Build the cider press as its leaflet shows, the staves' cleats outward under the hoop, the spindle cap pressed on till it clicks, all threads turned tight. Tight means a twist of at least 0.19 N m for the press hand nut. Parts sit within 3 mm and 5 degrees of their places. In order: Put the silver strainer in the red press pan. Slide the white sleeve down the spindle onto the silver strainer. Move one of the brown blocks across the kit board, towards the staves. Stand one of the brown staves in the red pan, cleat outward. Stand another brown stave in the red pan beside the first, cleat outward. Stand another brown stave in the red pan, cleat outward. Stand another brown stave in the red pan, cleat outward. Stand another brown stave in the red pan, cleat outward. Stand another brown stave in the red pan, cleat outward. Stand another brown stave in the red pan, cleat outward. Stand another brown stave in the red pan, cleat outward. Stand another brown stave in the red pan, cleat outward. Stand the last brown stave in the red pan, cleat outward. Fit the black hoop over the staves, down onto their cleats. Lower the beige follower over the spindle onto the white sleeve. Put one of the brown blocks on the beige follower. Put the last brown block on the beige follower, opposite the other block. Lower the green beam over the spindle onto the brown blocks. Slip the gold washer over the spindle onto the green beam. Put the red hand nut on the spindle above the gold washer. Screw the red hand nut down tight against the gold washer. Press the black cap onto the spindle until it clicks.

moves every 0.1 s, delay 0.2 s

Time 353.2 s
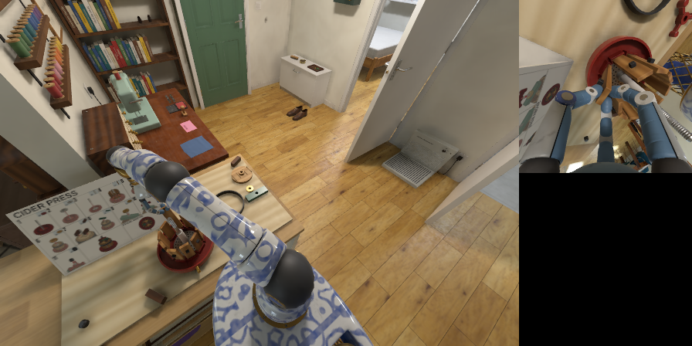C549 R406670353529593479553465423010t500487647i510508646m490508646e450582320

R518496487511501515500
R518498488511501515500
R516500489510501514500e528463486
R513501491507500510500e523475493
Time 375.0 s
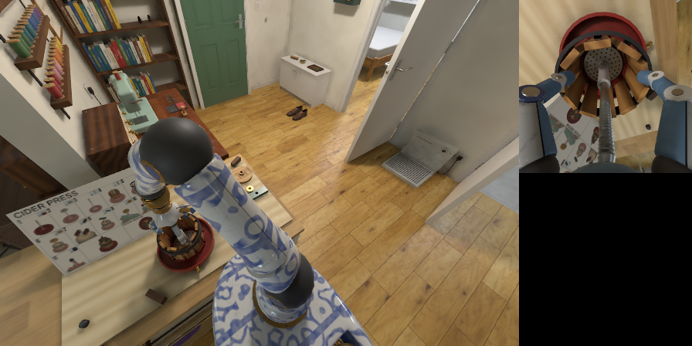C549 R425669331498600496464496407097t500443646i549528646m451528646e472546304

Rt500507500i490494500m511494500
Rt500508500i490494500m510494500
Rt500510500i490494500m510494500
Rt500512500i491495500m505497500
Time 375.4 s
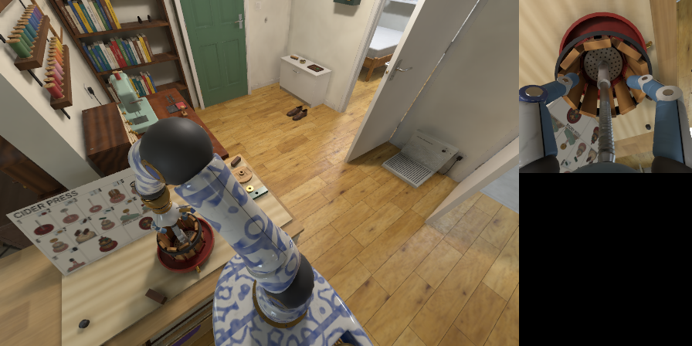C549 R425669331498600496464496407070t500452646i535520647m466520647e472546304

Rt500512500i496497500m504498500
Rt500511500i497498500m503498500
Rt500509497i487492495m514492495
Rt500501500i499499500m501499500
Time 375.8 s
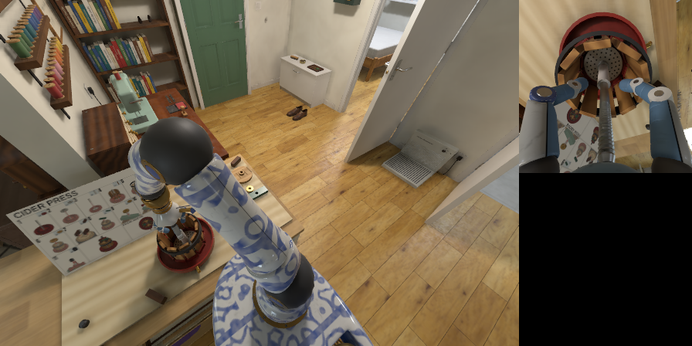C549 R425669331498600496464496407051t500464646i527516647m471516646e472546304

Rt500502500i498499500m502499500
Rt500511498i489494496m511494496
Rt500500501i503502501m497502501
Rt500498502m495503502
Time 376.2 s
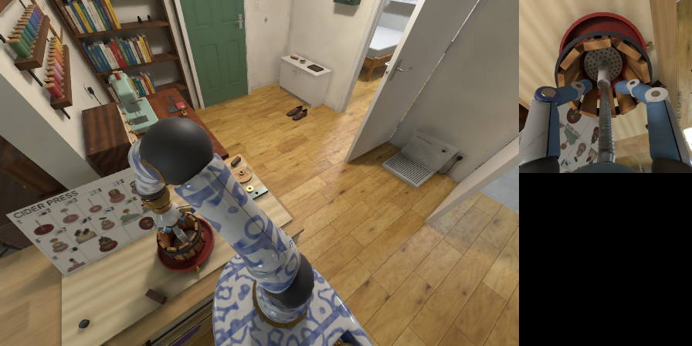C549 R425669331498600496464496407034t500472645i520511645m479512645e472546304

Rt500495502
hold
R500498500
R501490500
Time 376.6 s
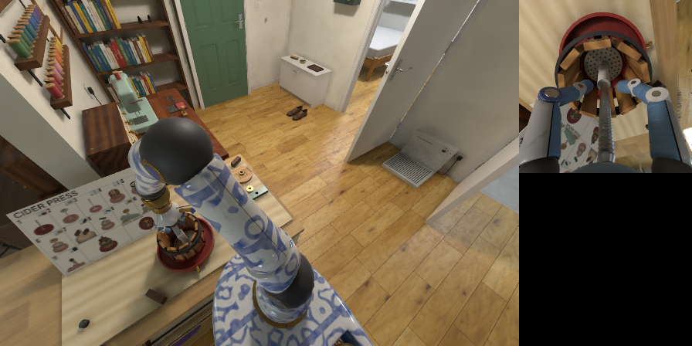C549 R425669331498600496464496407042t500471647i525514646m475514647e472546304

R501479500
R501465500
R500454500
R501452500
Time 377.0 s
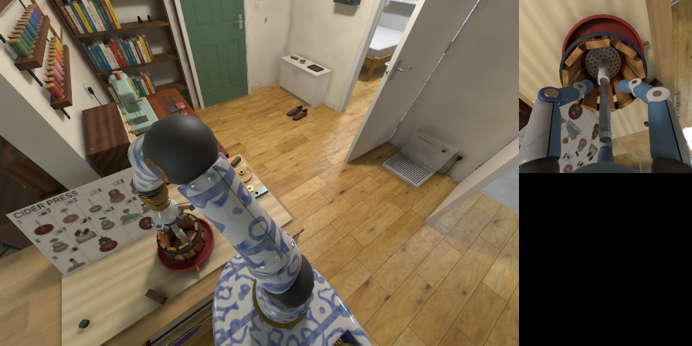C549 R426660331498600497464496407043t500471647i526515646m475515647e477542301

R504457500500500499500
R511467502501500499500
R518477504502500498500
R522486505502500498500
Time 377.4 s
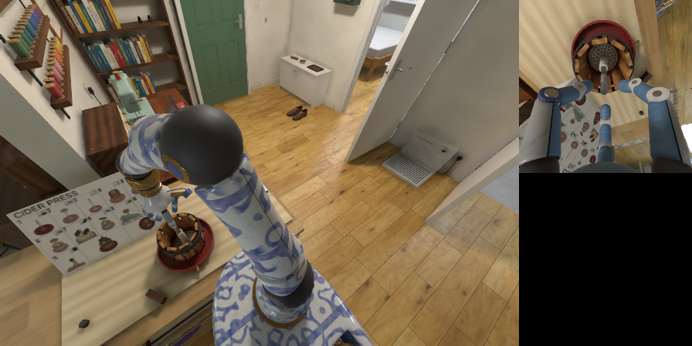C549 R428642331498600497464497407043t500471647i526515646m474515647e487536296

R520492504502500498500
R512496502
hold
hold
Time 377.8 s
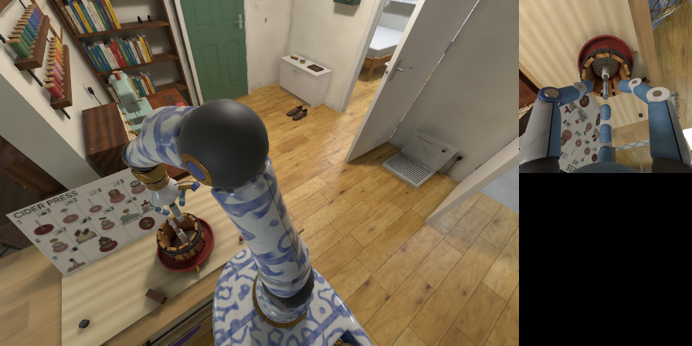C549 R435638333500600500464500407043t500471647i526515646m474515647e492534293

hold
hold
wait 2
R504504508500506500500t500502499i498499499m502499499
R508509517500512500500t500506498i494496498m507496498
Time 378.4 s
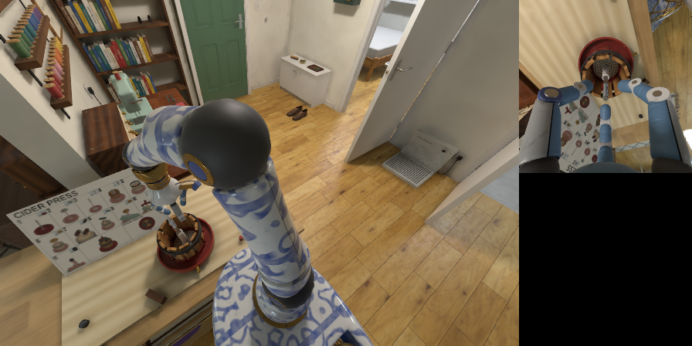C549 R435638333500600500464500407043t500471647i526515646m474515647e493534293

R512515528500521500500t500501500i499499500m502499500
R514519536500527501500t500504499i495497498m506497498
R517523542500531501500t500498501i502502501m497501501e484510517
R518524544500533500500e482512519
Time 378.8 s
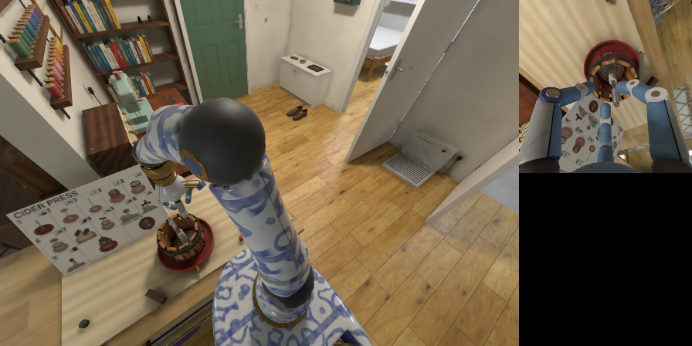C549 R438642340500600500449500414035t500474645i522512645m478513646e491535296

R518523543501533500500i503502502
R519523544501534500500
R519523544501533500500
R518523544500533500500
